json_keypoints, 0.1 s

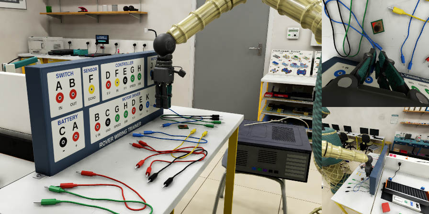R 726 -163 943, 0 1 -100, 1 100 1, 12. Camera 224 888 1233, 42 -87 -25, -90 -44 1
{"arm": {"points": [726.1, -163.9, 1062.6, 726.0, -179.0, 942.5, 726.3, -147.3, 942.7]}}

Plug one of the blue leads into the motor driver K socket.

{"arm": {"points": [726.0, -163.8, 1062.5, 726.0, -173.1, 942.5, 726.2, -153.1, 942.6]}}
